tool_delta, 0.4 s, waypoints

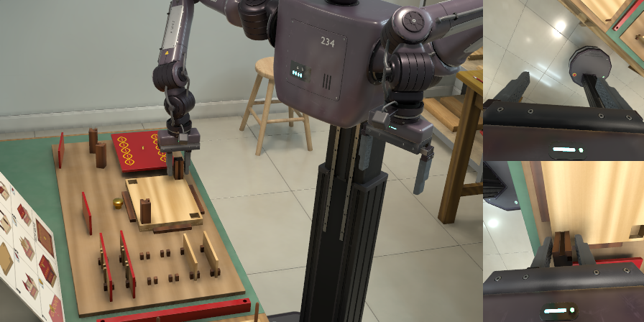R -115 1047 1819, 0 100 0, -96 0 -29, 36. L 322 678 1203, 0 100 0, -74 0 68, 110. Base. Camera 1103, 3 48 87, 100 -6 0

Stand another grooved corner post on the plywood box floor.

R495504452500500500500 L500500500500500500500 B500500500
